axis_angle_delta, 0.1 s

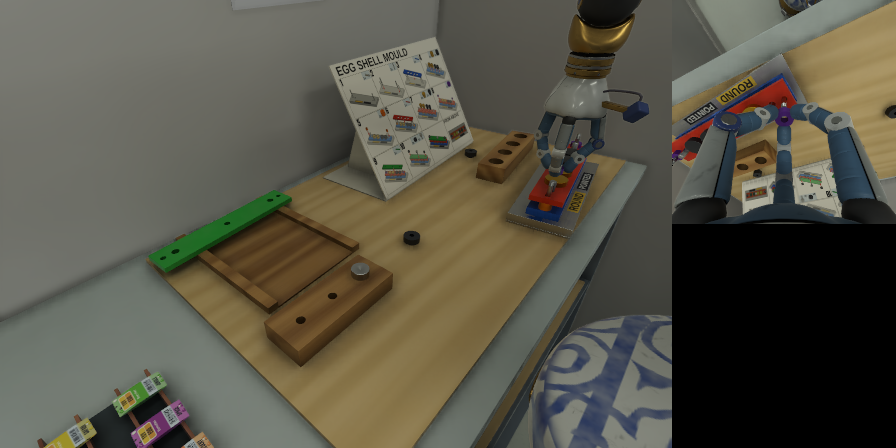R 353 -343 131, 0 0 -100, 80 60 0, 17, tips 0 -16 146, 15 8 147, -14 9 146. Base. Camera 204 349 425, 60 -58 -55, -72 -69 -5

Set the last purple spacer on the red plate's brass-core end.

position: 0.0 0.0 -1.1; rotation: 0.74 0.68 0.03 0.1; gripper: 0.3; thumb: 0.0 0.5 -0.2; index: -0.7 -0.5 -0.3; middle: 0.7 -0.4 -0.4
